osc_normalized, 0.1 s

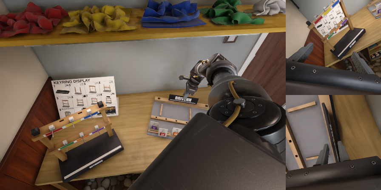R 386 -763 98, 17 12 -98, 54 -84 0, 26. L 341 138 268, 75 -59 -30, -59 -40 -69, 110. Base. Head -45 46. Camera 107 -57 825, 49 -49 -72, -71 -71 0

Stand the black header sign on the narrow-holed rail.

[0.010, 0.002, -0.034, 0.000, 0.000, 0.000, 0.52, 0.000, 0.000, 0.000, 0.000, 0.000, 0.000, -1.00, 0.000, 0.000, 0.000, 0.000, 0.000]
